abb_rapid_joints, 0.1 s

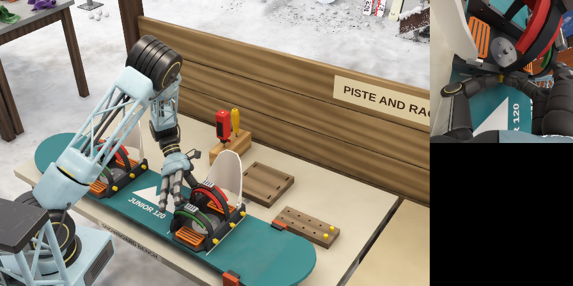R joints 31 49 33 115 -56 83 -136, 492 -204 86, -55 -55 -63, -82 23 52, 7, tips 0 -17 158, 30 109 169, 0 13 161, -30 114 166. Torso joints 544. Base. Camera -652 -810 1239, 75 33 -58, 36 -93 -6
MoveAbsJ [31.5,48.8,32.9,114.6,-56.3,83.0,-135.9], vmax, fine, tool0;
g_MoveTo 6.8;
Set_thumb [0.0,-17.3,158.2];
Set_index [30.3,108.5,169.2];
Set_middle [0.0,12.8,161.2];
Set_ring [-30.3,113.6,166.3];
Set_torso [544.3];
Set_base [0.0,0.0,0.0];

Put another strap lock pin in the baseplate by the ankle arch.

MoveAbsJ [31.6,48.7,32.8,114.7,-56.3,83.0,-135.9], vmax, fine, tool0;
g_MoveTo 9.7;
Set_thumb [0.0,-19.3,158.2];
Set_index [30.3,108.2,169.4];
Set_middle [0.0,13.9,160.0];
Set_ring [-30.3,113.5,166.3];
